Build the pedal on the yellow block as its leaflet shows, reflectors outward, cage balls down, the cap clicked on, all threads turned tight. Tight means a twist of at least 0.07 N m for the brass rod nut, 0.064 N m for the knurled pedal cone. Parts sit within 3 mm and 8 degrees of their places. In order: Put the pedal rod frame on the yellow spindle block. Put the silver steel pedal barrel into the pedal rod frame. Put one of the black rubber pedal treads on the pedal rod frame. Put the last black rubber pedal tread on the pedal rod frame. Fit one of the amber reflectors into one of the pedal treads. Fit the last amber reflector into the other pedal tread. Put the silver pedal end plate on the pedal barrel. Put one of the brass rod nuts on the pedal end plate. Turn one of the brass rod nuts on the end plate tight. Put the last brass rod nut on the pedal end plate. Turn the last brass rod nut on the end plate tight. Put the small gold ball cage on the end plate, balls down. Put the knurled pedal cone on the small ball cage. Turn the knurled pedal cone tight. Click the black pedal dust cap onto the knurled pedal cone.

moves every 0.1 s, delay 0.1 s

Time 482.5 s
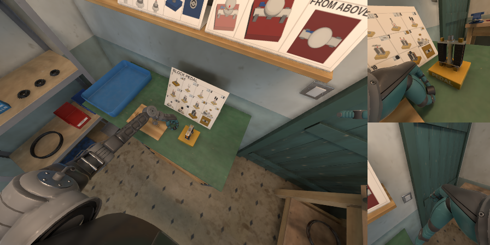C564 R605556285501582557600500499096t515488623i521606624m504606625r487607622e618546181 L484702342525589461413503451012t515472624i515436625m506455563r490457556e407635277 E531564

L499502501490493496500
L499501501496498499500
hold
L500500500
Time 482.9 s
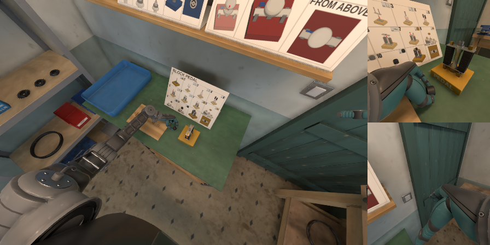C564 R605556285501582557600500499096t515488623i521606624m504606625r487607622e618546181 L483702343533582452418500443012t515472624i515436625m506455563r490457556e410635278 E531564

hold
hold
hold
L500502500501500501500
L501504499503499502500
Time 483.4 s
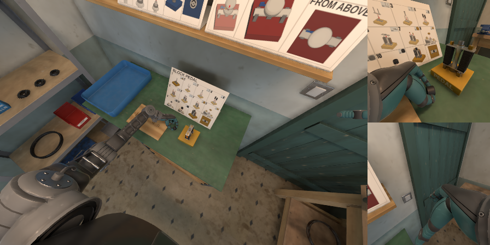C564 R605556285501582557600500499096t515488623i521606624m504606625r487607622e618546181 L483703343532582453417500444012t515472624i515436625m506455563r490457556e410635278 E531564

L501505498504499502500
L500505499
L500504500
hold
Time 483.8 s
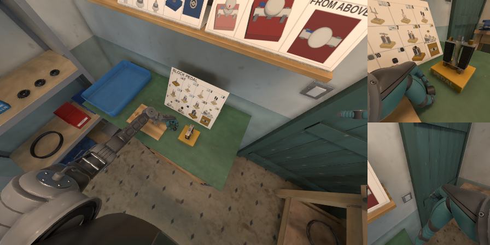C564 R605556285501582557600500499096t515488623i521606624m504606625r487607622e618546181 L484705342531584456418500443012t515472624i515436625m506455563r490457556e409636277 E531564

hold
Li502511497
Lt500494499i501505499
Lt500501500i500499500
Lt500502500i500498500
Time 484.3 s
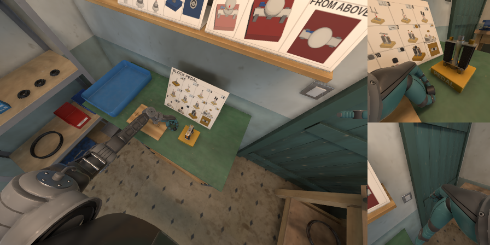C564 R605556285501582557600500499096t515488623i521606624m504606625r487607622e618546181 L484705342531584456418500443012t515472624i516435625m506455563r490457556e410636277 E531564

Lt500504500i500496500
Lt500508500i500491500m500501503r500501503
Lt500506500m500500506r500503506
Li500496500m500500506r500503507
